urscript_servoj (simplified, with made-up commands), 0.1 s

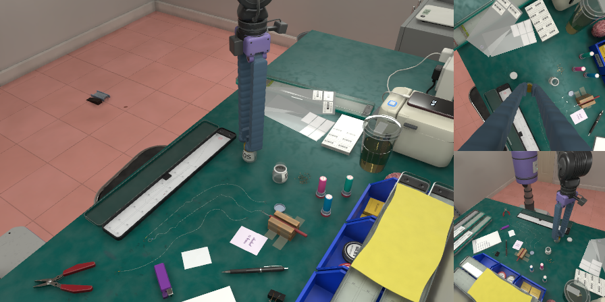R joints 50 78 40 1 62 162, 652 -734 74, 0 1 -100, -54 -84 -1, 17. Torso joints 305. Camera -65 -1194 767, 60 46 -65, 58 -81 -3
servoj([0.8718, 1.3548, 0.7064, 0.0107, 1.0875, 2.8328])
rq_move(233)
set_torso([0.305])

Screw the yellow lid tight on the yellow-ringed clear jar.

servoj([0.8683, 1.3793, 0.7068, -0.0026, 1.0592, 2.9299])
set_torso([0.304])
